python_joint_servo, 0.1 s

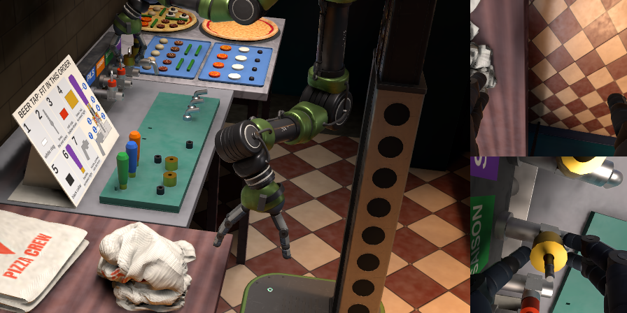R joints 16 33 61 25 -64 137, 698 -363 132, -2 -2 -100, -93 -36 3, 34, tips 0 -27 145, 12 24 147, -12 24 146. L joints 60 -13 115 -36 -110 -66, 183 516 103, 10 17 -98, -100 -1 -10, 126, tips 0 75 145, 12 -74 147, -12 -74 147. Torso joints 749. Base. Camera 107 1697 994, 9 -86 -50, -99 -14 6
right.servo_j([0.287, 0.571, 1.068, 0.432, -1.111, 2.395])
right.gripper.move(0.034)
right.move_thumb(0.000, -0.027, 0.145)
right.move_index(0.012, 0.024, 0.147)
right.move_middle(-0.012, 0.024, 0.146)
left.servo_j([1.044, -0.219, 2.003, -0.627, -1.923, -1.148])
left.gripper.move(0.126)
left.move_thumb(0.000, 0.075, 0.145)
left.move_index(0.012, -0.074, 0.147)
left.move_middle(-0.012, -0.074, 0.147)
torso.move(0.749)
base.move(0.000, 0.000, 0.000)

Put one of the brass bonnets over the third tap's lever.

right.servo_j([0.290, 0.691, 0.871, 0.543, -1.319, 1.931])
right.gripper.move(0.038)
right.move_thumb(0.000, -0.028, 0.145)
right.move_index(0.012, 0.028, 0.147)
right.move_middle(-0.012, 0.027, 0.146)
